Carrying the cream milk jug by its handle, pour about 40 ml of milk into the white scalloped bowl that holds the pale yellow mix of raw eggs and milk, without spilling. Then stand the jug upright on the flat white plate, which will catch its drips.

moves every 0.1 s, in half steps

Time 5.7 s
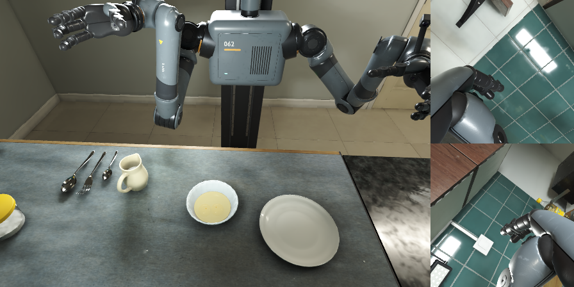C542 R440537375516495401401499484096t517487622i529606624m506607625r482607621e458630431 L594563359406506466466500594096t517513622i529394624m506393625r482393621e635633455

hold
R498502496502500500500t500506502i499494501m500494500r501494500
R495506490506502500500t500511502i499489501m500488500r501488500
R491516481512504497500t500511501i499489501m500488500r501488500
R486528469518506497500t500512500i499488500m500488500r501489500
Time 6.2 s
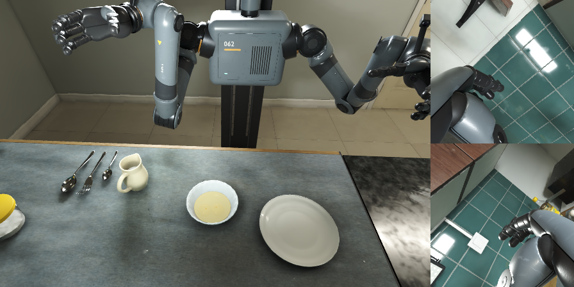C542 R439540372514501401401502486080t517498624i528595625m506595625r483595621e457629430 L594563359406506466466500594096t517513622i529394624m506393625r482393621e635633455

R479540457524508497500t500510500i499488500m500488500r501488500
R475548449532510494500t500511500i499489500m500488500r501488500
R475554447536512494500t500513500i499489500m500488500r501488500
R477558451536512494500t500511500i499488500m500488500r501488500e489486491
R479560455534512494500t500510500i499489500m500488500r501489500e490488493
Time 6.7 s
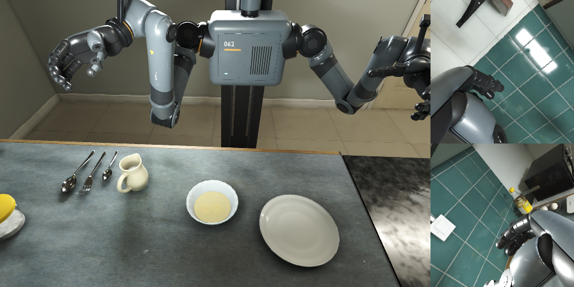C542 R432555359506530405400509497045t517515624i526576625m506577625r485577621e456626428 L594563359406506466466500594096t517513622i529394624m506393625r482393621e635633455

R479560459534512494500t500509500i499495500m500495500r500495500e493486490
R482562463536512494500t500498500m500499500r500496500e497486490
R486562469536510494500t500508498i499493498m500497499e497486490
R488562473536510494500t500502500i500498500m500498500
R490564475536512494500t500508499i500496500m500498500
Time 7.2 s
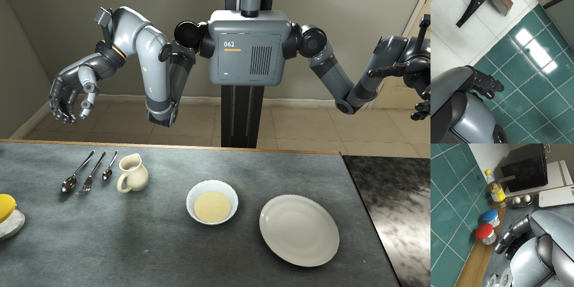C542 R428573350499559420402514512031t517523623i526569624m506571624r485571621e455622425 L594563359406506466466500594096t517513622i529394624m506393625r482393621e635633455

R493564478536512494500t501516497i499492499m500495499
R495562482536512494500t500499500i500501500m500499500
R497560486536512494500t500496501e543492481
R499562488534510494500m500502501e573492476
R504560492534510494500e577488475
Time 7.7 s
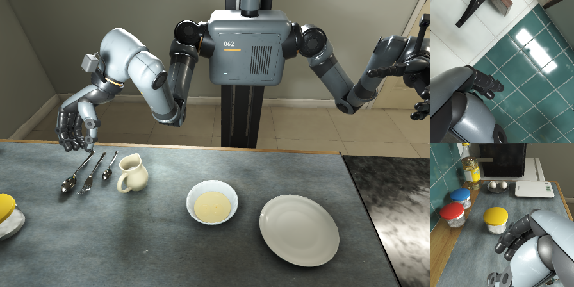C542 R426591347496582443405514527029t517524624i526570624m506570625r485571621e463620421 L594563359406506466466500594096t517513622i529394624m506393625r482393621e635632455

R506558496536512494500m500501500e569482478
R506552498532510496500e557480482
R506542500528508496500e543482487
R506532502520508497500e529486490
R504520502512506499500e520492495
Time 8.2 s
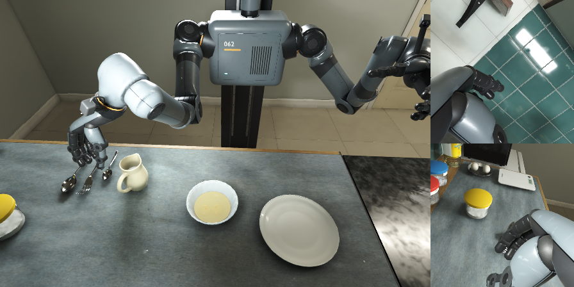C542 R428603348496594466408510537031t517523624i526570625m506571625r485571621e477615417 L594563359406506466466500594096t517513622i529394624m506393625r482393621e635633455

R502510500506502500500e510494497
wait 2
R500500502500500500500
hold
R500500500
L500496500
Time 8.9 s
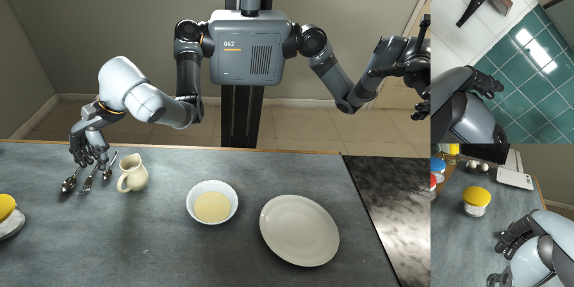C542 R429604348496595468408509538031t517523624i526570625m506571625r485571621e479615416 L594563359406506466466500594096t517513622i529394624m506393625r482393621e635632455

Re500496502 L500490500e500492500
Re502492506 L500484502e500484500
R500502500e504490508 L500478502e500478502
Re505490510 L500474502e500474500
Re503488512 L500470500e500470500
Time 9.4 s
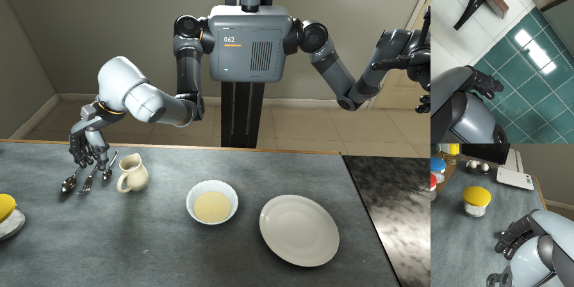C542 R428604347496595468408509538031t517523624i526570625m506571625r485571621e479613418 L594559359406506466466500594096t517513622i529394624m506393625r482393621e635628455

Re505484512 L500466500e500466500
Re505482514 L498464500e500462500
Re505480514 L500460500e500460500
Re505478516 L500458500e500458500
Re505478516 L500456500e500458500
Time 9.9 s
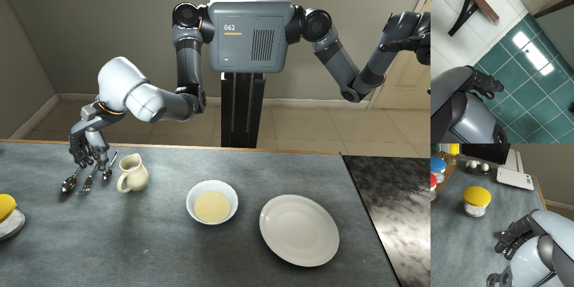C542 R428604348496595468408509538031t517523624i526570625m506571625r485571621e481608422 L594547359406506466466500594096t517513622i529394624m506393625r482393621e635617455

R500500500e505476516 L500458500e500458500
Re505476514 L500460502e500460502
Re503476514 L500460502e500460502
Re503476514 L500462500e498462502
Re503478512 L500466500e498466500
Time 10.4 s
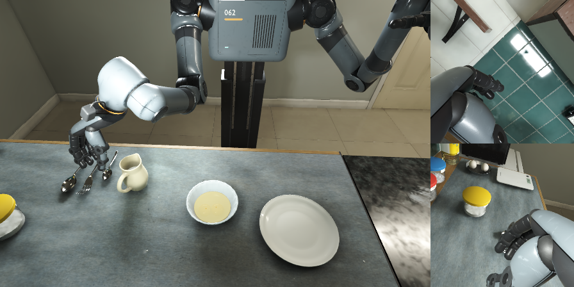C542 R428604348496595468408509538031t517523624i526570625m506571625r485571621e482601426 L594537359406506466466500594096t517513622i529394624m506393625r482393621e635606455

R500498500e503480510 L500472500e500472500
Re502484508 L500476500e500476500
L500480500e500480500
L500486500e500488500
hold
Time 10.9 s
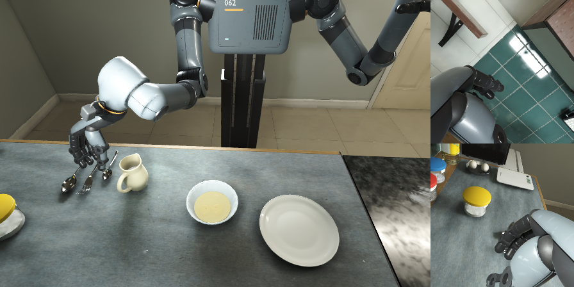C542 R429604348496595468408509538031t517523624i526570625m506571625r485571621e482597428 L594531359406506466466500594096t517513622i529394624m506393625r482393621e635600455

hold
hold
R500508500502500500500
R502518502506502498500e488502503
R504532504516504495500e478498497
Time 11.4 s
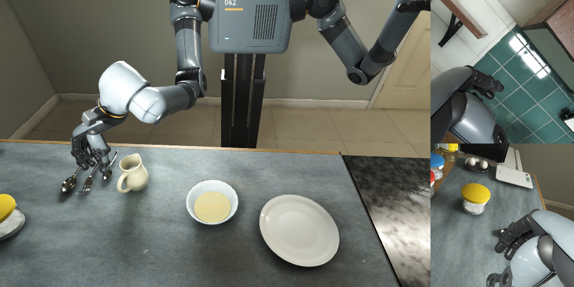C542 R429607348497596471408509539031t517523624i526570625m506571625r485571621e481598428 L594530359406506466466500594096t517513622i529394624m506393625r482393621e635600455

R504540502526506492500
R502540500532506492500 L498498500
R504536500533506490500
R504534500533506490500
R504534500531506490500
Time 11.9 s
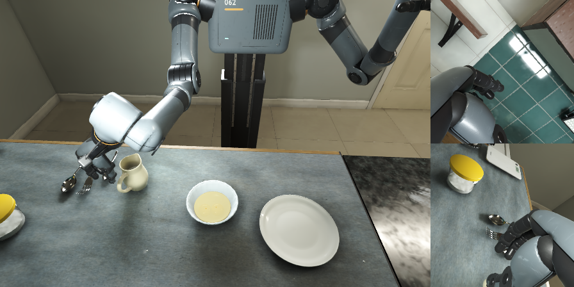C542 R430618349504600501411503546031t517523624i526570625m506571625r485571621e477590422 L594530359406506466466500594096t517513622i529394624m506393625r482393621e635600455

R502538504529506490500
R502542506528506492500
R504544508518504495500
R506542508 L500500500
R507540510
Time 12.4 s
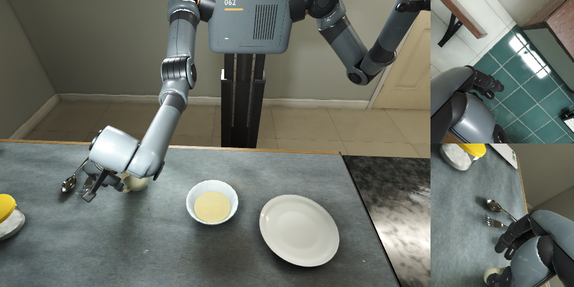C542 R432629351509598517413500550031t517523624i526570625m506571625r485571621e474583417 L594530359406506466466500594096t517513622i529394624m506393625r482393621e635600455

R504534508
R502524506
R502514504
R500508502
hold
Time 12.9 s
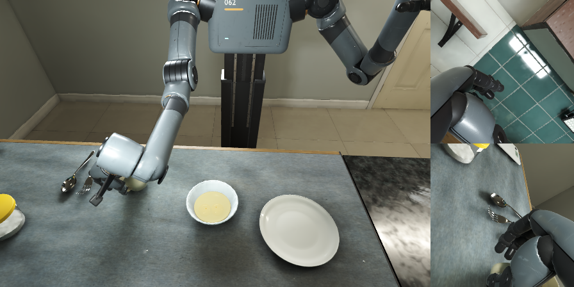C542 R432634353509598517413500550031t517523624i526570625m506571625r485571621e475586418 L594530359406506466466500594096t517513622i529394624m506393625r482393621e635600455

hold
hold
R500498502t500505500i500496500m500495500r500494500
R502498502
R502500502t500505500i500496500m500495500r501494500
Rt500504500i500495500m500495500r501494500
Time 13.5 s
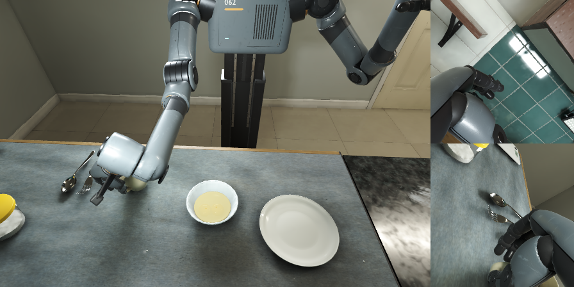C542 R432634353509598517413500550021t517528624i525566625m506566625r486565621e475586419 L594530359406506466466500594096t517513622i529394624m506393625r482393621e635600455

Rt500504500m500495500r501494500
Rt500504500i500495500m500495500r501494500
Rt499500500i500495500m500495500r500499500
Rt500499500i500495500m500495500r500500499
Ri500495500m500495500
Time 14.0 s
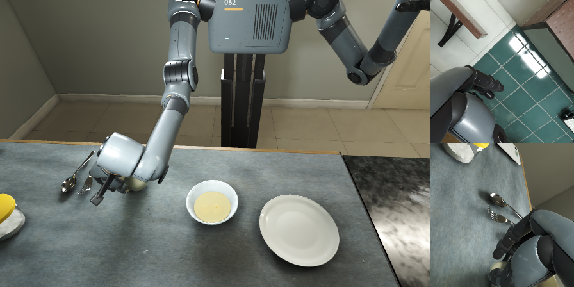C542 R432634353509598517413500549012t517530624i525559625m506558625r486561621e475586419 L594530359406506466466500594096t517513622i529394624m506393625r482393621e635600455

Ri500495500m500495500
Ri500495500m500495500
R500494500i499495500m500495500
R500490500502500500500t501513496i500494497m500497498r500499500
R500484500504500500500t502523493i499490495m500496497r500498499
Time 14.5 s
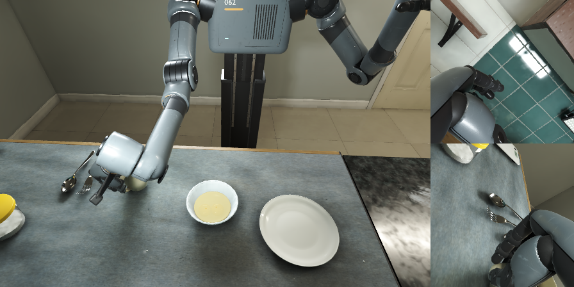C542 R432633353509598517413500549004t517532623i524552624m506553625r486561621e475586418 L594530359406506466466500594096t517513622i529394624m506393625r482393621e635600455

R500478500t502523492m500495496r500497499
R500474500504500498500t502522492i499490496m500492496r500496498
R500472500504500498500t502522491i499489495m500490494r500495498
R500478500t502524490i499487494m500488493
R500486502504502500500t503527488i499485493m500486492
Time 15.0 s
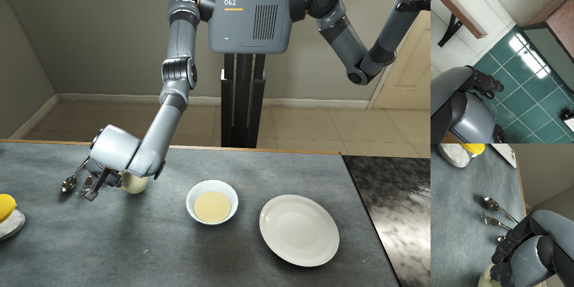C542 R432627353510598520413499550002t518535623i524552624m506556626r486560620e475584417 L594530359406506466466500594096t517513622i529394624m506393625r482393621e635600455

R500492502t503528487i499484492
hold
R500496500r500495498
hold
hold
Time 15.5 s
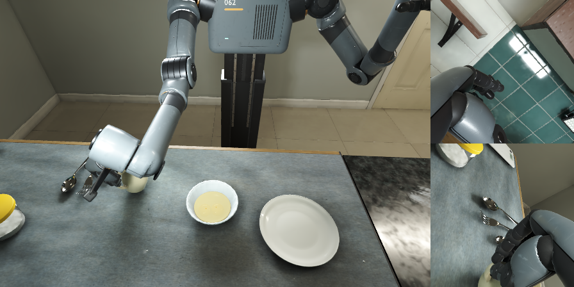C542 R432627353510597521413499550001t518536622i524552624m506556626r486560620e475582416 L594530359406506466466500594096t517513622i529394624m506393625r482393621e635600455

R502492500502498498500t501527488m500485491
R508486498502494498500e512496501
R516474493500490500500e520496499
R525468490500486500500e524498499
R537460486502482500500e526494500
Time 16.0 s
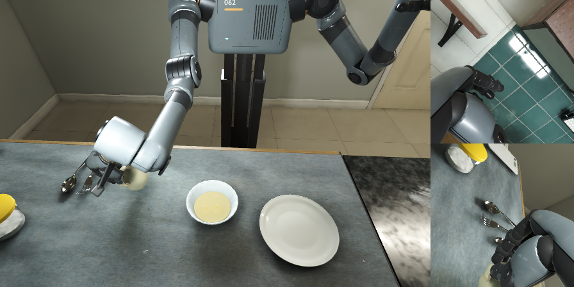C542 R435623351509597521410499544001t518536622i524552624m506556626r486560620e478582416 L594530359406506466466500594096t517513622i529394624m506393625r482393621e635600455

R549456481502476498500e528492498
R557456474502470498500e532492502
R565460474502468498500e532494504
R571464474500468498500e528496502
R573468476500466498500t501526488i499485492m500484490e524500505
